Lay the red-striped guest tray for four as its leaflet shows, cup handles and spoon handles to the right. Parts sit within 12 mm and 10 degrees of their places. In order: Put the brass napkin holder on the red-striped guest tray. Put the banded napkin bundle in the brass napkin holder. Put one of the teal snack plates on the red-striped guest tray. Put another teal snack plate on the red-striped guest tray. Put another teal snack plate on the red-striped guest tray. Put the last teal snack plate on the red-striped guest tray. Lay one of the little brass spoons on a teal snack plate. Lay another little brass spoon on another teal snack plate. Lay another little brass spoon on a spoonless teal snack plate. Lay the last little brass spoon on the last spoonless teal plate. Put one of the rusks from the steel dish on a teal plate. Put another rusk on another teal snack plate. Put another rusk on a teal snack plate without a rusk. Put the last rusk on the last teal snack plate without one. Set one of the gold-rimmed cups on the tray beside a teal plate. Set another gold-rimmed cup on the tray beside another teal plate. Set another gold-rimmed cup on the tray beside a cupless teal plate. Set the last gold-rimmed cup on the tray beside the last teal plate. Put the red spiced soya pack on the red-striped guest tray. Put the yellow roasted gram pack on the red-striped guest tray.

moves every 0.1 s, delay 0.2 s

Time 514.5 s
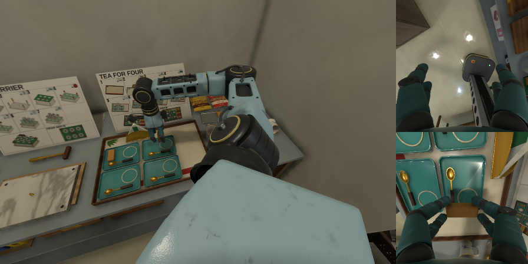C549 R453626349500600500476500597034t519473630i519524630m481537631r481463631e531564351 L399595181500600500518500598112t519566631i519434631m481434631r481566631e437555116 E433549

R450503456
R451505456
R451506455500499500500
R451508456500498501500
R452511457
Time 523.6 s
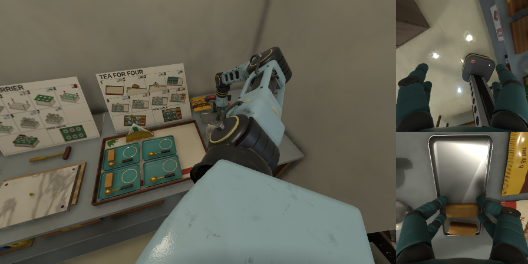C549 R529647408500600500481499598046t519469631i519531631m481538631r481461631e548552346 L399596181500600500518500598112t519566631i519434631m481434631r481566631e437556116 E433549

Rt500504499i500493499m500489499r500510499
Rt500503500
hold
hold
hold
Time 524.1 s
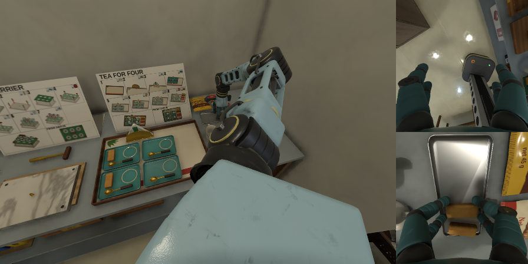C549 R529647408500600501481499598034t519473630i519524630m481537631r481463631e548552346 L399596181500600500518500598112t519566631i519434631m481434631r481566631e437556116 E433549

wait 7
R500500498
hold
hold
hold
R500489498
R498478497
R490467492
R481462486
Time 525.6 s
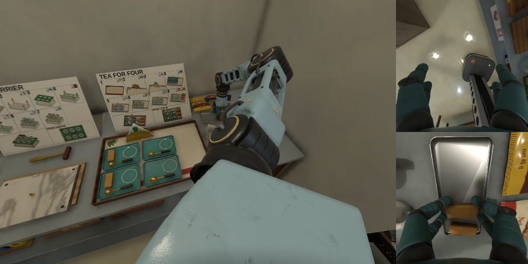C549 R529646408500600500481500598034t519474630i519523630m481537631r481463631e548551345 L399596181500600500518500598112t519566631i519434631m481434631r481566631e437556116 E433549

R468464479499499500500
R458470473
R451478469499498500500
R448484466
R447488465
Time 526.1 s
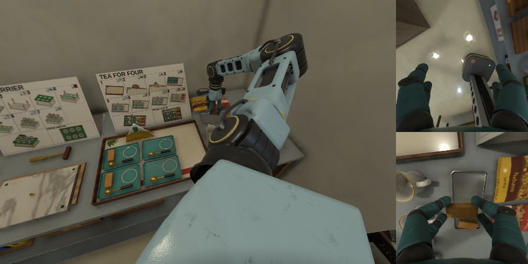C549 R517631400500600500480500598033t519474630i519523630m481537631r481463631e553543342 L399596181500600500518500598112t519566631i519434631m481434631r481566631e437556116 E433549

R446491465500499501500
R446494465500498501500
R446496465
R446497465499498500500
R447499465
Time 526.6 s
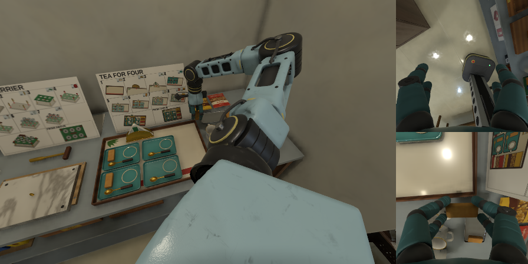C549 R493627385500600501478499598033t519474630i519523630m481537631r481463631e551543343 L399596181500600500518500598112t519566631i519434631m481434631r481566631e437556116 E433549

R447501465
R447502465500499501500
R446503465500498501500
R446505465
R447508465
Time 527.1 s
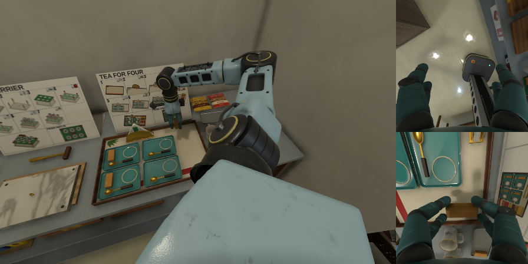C549 R469627370501600500476500597033t519474630i519523630m481537631r481463631e542554348 L399596181500600500518500598112t519566631i519434631m481434631r481566631e437556116 E433549

R448511466500499501500
R451516467500498501500e455534499
R455521470t500497501i500506501m500491500r500509500e456529496
R466525477m500490500r500510500e466522495
R479525485m500488500r500511500
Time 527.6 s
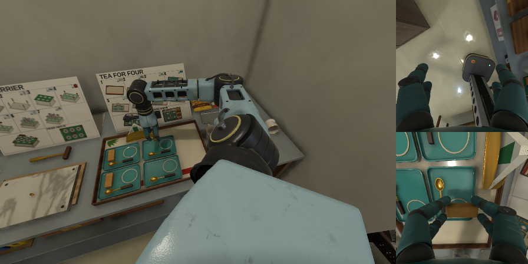C549 R446632355501600499474501596034t519474630i519523630m481537631r481463631e524571351 L399596181500600500518500598112t519566631i519434631m481434631r481566631e437556116 E433549

R491518493m500487499r500513499
Rm500486499r500514499
Rm500484498r500516498
R501500499500499500500m500483498r500517498
Rm500482497r500518497
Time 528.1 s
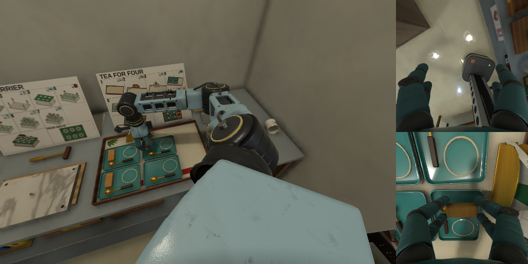C549 R438640350500600500473500596042t519471631i519529631m481537632r481463632e514578349 L399596181500600500518500598112t519566631i519434631m481434631r481566631e437555116 E433549

Rm500481497r500520497
Rm500480497r500521496
R501500500m500478496r500522496
R502505501m500477496r500523495
R503511501m500476495r500524495
R503513500m500475495r500525494
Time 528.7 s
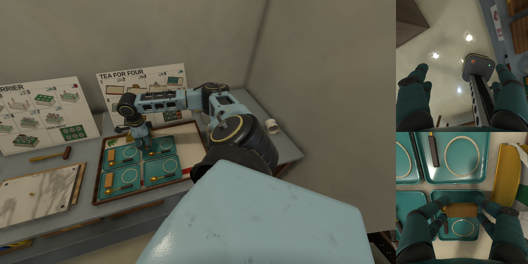C549 R438640350500600500473500596042t519471631i519529631m481536632r481464632e514578349 L399596181500600500518500598112t519566631i519434631m481434631r481566631e437555116 E433549

R503511500m500473494r500526494
R502506500r500528493
Rt500492500i500508500m500479495r500521495
Rt500488500i500513500m500484497r500516497
R501500500t500489500r500515497
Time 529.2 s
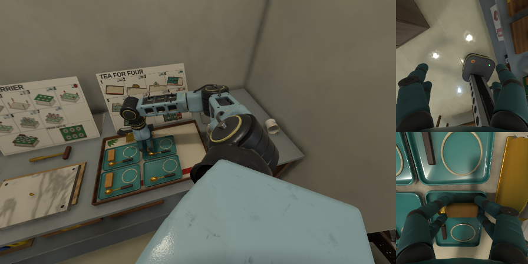C549 R439645350500600500473500596042t519471631i519529631m481536632r481464632e514579349 L399596181500600500518500598112t519566631i519434631m481434631r481566631e437555116 E433549

Ri500507500m500485497r500514497
Rm500486497r500513497
Rm500487497r500513497
Rm500488498r500512498
Rm500489498r500511498
Rm500490499r500510499
Rm500491499r500509499
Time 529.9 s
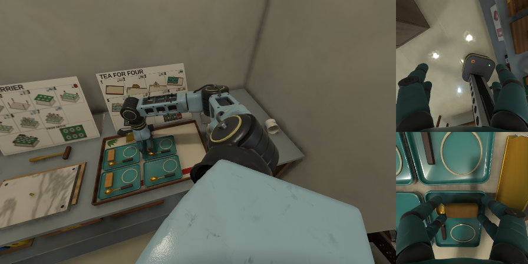C549 R439645350500600500473500596066t518459631i519541631m481537631r481463630e514579349 L399596181500600500518500598112t519566631i519434631m481434631r481566631e437555116 E433549

Rm500492499
Rm500493499r500508500
Rt500497500i500503500m500497500r500504500
Rm500498500r500503501
Rt500498500m500499501r500502501
Rm500500501r500501501
Rm500501500r500499500
Rm500502500r500498500
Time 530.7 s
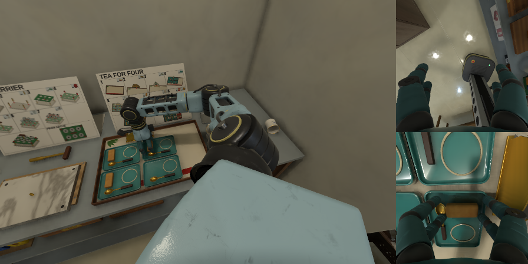C549 R439645350500600500473500596071t518456631i519544631m481538631r481462631e514579349 L399596181500600500518500598112t519566631i519434631m481434631r481566631e437555116 E433549

Rm500502500r500497500
Rm500504500r500496500
Rm500504500r500496500
Rr500496500
hold
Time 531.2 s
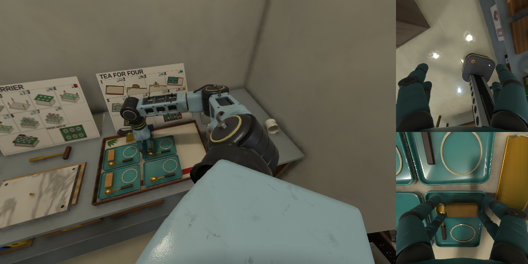C549 R439645350500600500473500596071t518456631i519544631m481541631r481459632e514579349 L399596181500600500518500598112t519566631i519434631m481434631r481566631e437555116 E433549

hold
R502487500500500501500m500501500
R506473500
R518463501501501501500
R533461502501502500500i500499500m500499500
R547466505500503500500t500504500i500493500m500494500r500505500
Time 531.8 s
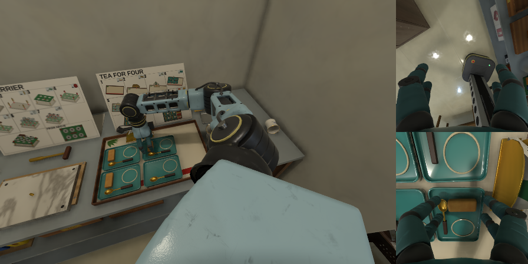C549 R440640350499600500473500596071t518456631i519544631m481544631r481456632e516578349 L399596181500600500518500598112t519566631i519434631m481434631r481566631e437555116 E433549

R556474508t500500499i500499500m500500499r500499500
R561482512499502499500t500504500i500494500m500495500r500505500
R562486516499503499500t500499500i500503500m500502500r500499499
R562490519m500502500
R562492521499503499500
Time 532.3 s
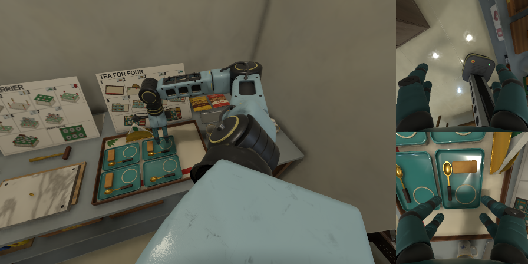C549 R461627354499600501476499597065t518459631i519540631m481540631r481458632e535562350 L399596181500600500518500598112t519566631i519434631m481434631r481566631e437556116 E433549

R562494524499503499500r500499500e536455475
R561495526500503499500e531464474
R559497528500503500500
R558498530
R556499533500503499500
